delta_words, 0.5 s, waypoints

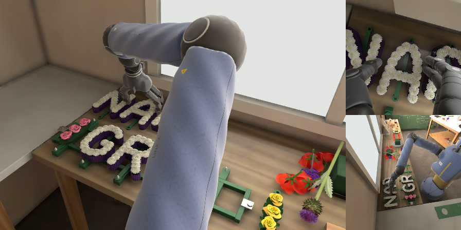R -110 631 975, 10 94 34, 96 0 -28, 109, tips 0 -67 176, 15 65 178, -15 65 178. Base. Camera 683, 1 58 82, 100 -2 0

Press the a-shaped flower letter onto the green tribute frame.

R left 1 down 17 tipaway 0 open 1t500500501i500500500m500500500 B500500500
